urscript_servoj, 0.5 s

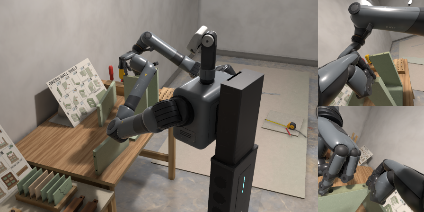R joints 57 40 -18 79 98 -84 -29, 647 -111 319, -9 35 -93, 36 89 30, 0, tips 24 44 81, 23 46 123, 6 44 75, -13 40 67. L joints 52 18 -41 113 31 -77 45, 544 -135 317, 13 -34 -93, -81 51 -30, 0, tips 23 -44 81, 23 -47 124, 6 -44 75, -13 -40 67. Torso joints 622. Base. Camera -660 1116 1092, 57 -66 -48, -76 -65 -1
servoj([1.0003, 0.7035, -0.3153, 1.3758, 1.7045, -1.4597, -0.5003]) # right
rq_move(255) # right
set_thumb([0.024, 0.044, 0.081]) # right
set_index([0.023, 0.046, 0.123]) # right
set_middle([0.006, 0.044, 0.075]) # right
set_ring([-0.013, 0.040, 0.067]) # right
servoj([0.9146, 0.3110, -0.7226, 1.9654, 0.5402, -1.3461, 0.7898]) # left
rq_move(255) # left
set_thumb([0.023, -0.044, 0.081]) # left
set_index([0.023, -0.047, 0.124]) # left
set_middle([0.006, -0.044, 0.075]) # left
set_ring([-0.013, -0.040, 0.067]) # left
set_torso([0.622])
set_base([0.000, 0.000, 0.0000])

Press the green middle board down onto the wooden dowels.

servoj([0.9873, 0.6879, -0.3320, 1.3496, 1.6959, -1.4586, -0.5246]) # right
servoj([0.8977, 0.3067, -0.7448, 1.9304, 0.5424, -1.3168, 0.7736]) # left
set_index([0.023, -0.046, 0.124]) # left
set_ring([-0.013, -0.040, 0.066]) # left
set_torso([0.620])
set_base([0.000, 0.000, -0.0004])
